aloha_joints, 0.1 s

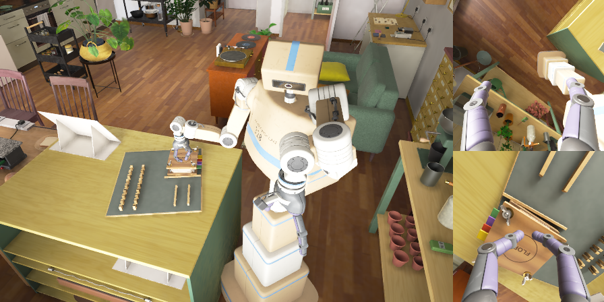R joints 8 9 36 93 6 -106 -46, 294 -506 119, -1 0 -100, 100 4 -1, 13, tips 0 -16 145, 0 13 145. L joints 157 2 127 76 85 72 -57, 340 425 615, 0 0 -100, 0 -100 0, 126, tips 0 75 146, 0 -74 147. Torso joints 747. Base. Camera 677 783 1241, -35 -69 -63, -89 46 -1
[2.738, 0.028, 2.209, 1.329, 1.482, 1.264, -0.989, 1.00, 0.000, 0.075, 0.146, 0.000, -0.074, 0.147, 0.147, 0.150, 0.635, 1.632, 0.109, -1.848, -0.794, 0.10, 0.000, -0.016, 0.145, 0.000, 0.013, 0.145, 0.747, 0.000, 0.000, 0.000]

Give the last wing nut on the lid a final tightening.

[2.739, 0.028, 2.208, 1.330, 1.483, 1.264, -0.989, 1.00, 0.000, 0.075, 0.146, 0.000, -0.074, 0.147, 0.231, 0.173, 0.685, 1.522, -0.061, -1.809, -1.102, 0.15, 0.000, -0.018, 0.146, 0.000, 0.017, 0.147, 0.747, 0.000, 0.000, 0.000]
